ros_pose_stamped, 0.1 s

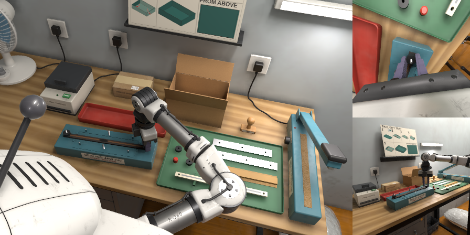R 672 11 77, -1 0 -100, -82 -57 1, 23. Base. Camera 58 -219 945, 66 14 -74, 26 -97 5
pose: {position: {x: 0.6721, y: 0.0111, z: 0.0770}, orientation: {x: 0.887, y: -0.462, z: -0.003, w: 0.002}}
gripper: {position: 0.0232}
base: {forward: 0.0000, left: 0.0000, turn_left: 0.000}

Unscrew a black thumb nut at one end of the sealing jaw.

pose: {position: {x: 0.6721, y: 0.0112, z: 0.0770}, orientation: {x: 0.974, y: -0.226, z: -0.003, w: 0.003}}
gripper: {position: 0.0140}
base: {forward: -0.0002, left: -0.0001, turn_left: 0.000}
